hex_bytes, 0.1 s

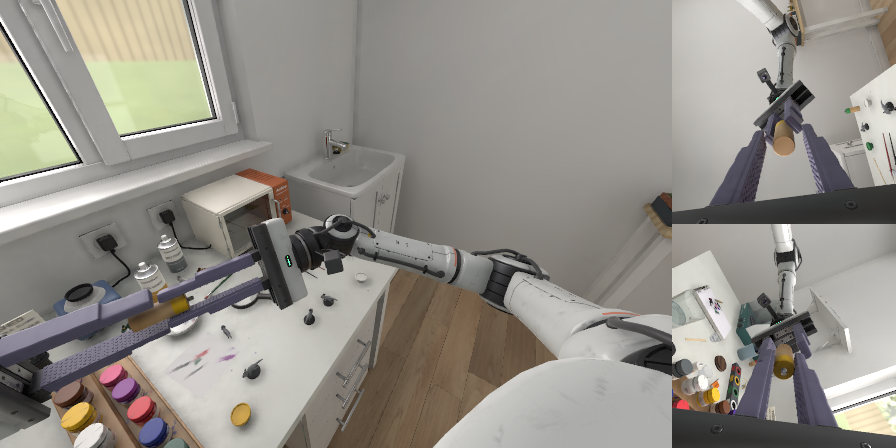R -206 265 206, -82 0 -57, -29 -87 41, 23. L -230 265 191, 82 0 57, -5 100 7, 46. Base. Head -35 34. Camera 578, 0 56 83, 100 0 0

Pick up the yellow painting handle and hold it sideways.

800800800800800800FFC800800800800800800F4E800800800800800
